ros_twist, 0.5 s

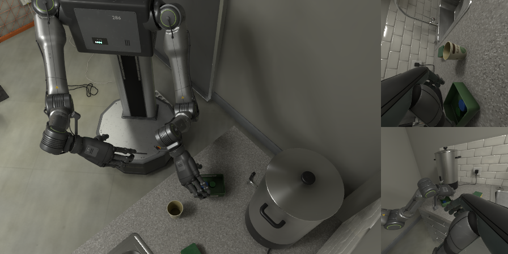R 636 112 1123, -57 32 -76, 49 87 0, 112, tips 18 -9 148, 25 121 149, 5 121 149, -15 121 145, -33 118 125. L 702 432 985, -6 64 -76, -99 -10 0, 112, tips 18 9 148, 24 -121 149, 5 -121 149, -15 -121 145, -33 -120 124. Camera 1226 389 2210, -54 -1 -84, -6 100 3

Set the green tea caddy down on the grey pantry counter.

right_twist: {linear: {x: 0.000, y: 0.000, z: 0.000}, angular: {x: 0.00, y: 0.00, z: 0.00}}
right_gripper: {position: 0.113}
right_thumb: {thumb_x: 0.000, thumb_y: 0.000, thumb_z: 0.000}
right_index: {index_x: 0.000, index_y: 0.000, index_z: 0.000}
right_middle: {middle_x: 0.000, middle_y: 0.000, middle_z: 0.000}
right_ring: {ring_x: 0.000, ring_y: 0.000, ring_z: 0.000}
right_little: {little_x: 0.000, little_y: 0.000, little_z: 0.000}
left_twist: {linear: {x: 0.008, y: -0.072, z: 0.126}, angular: {x: 0.00, y: 0.00, z: 0.01}}
left_gripper: {position: 0.114}
left_thumb: {thumb_x: 0.000, thumb_y: 0.000, thumb_z: 0.000}
left_index: {index_x: 0.002, index_y: 0.001, index_z: 0.000}
left_middle: {middle_x: 0.000, middle_y: 0.000, middle_z: 0.000}
left_ring: {ring_x: 0.000, ring_y: 0.000, ring_z: 0.000}
left_little: {little_x: 0.000, little_y: 0.000, little_z: 0.000}
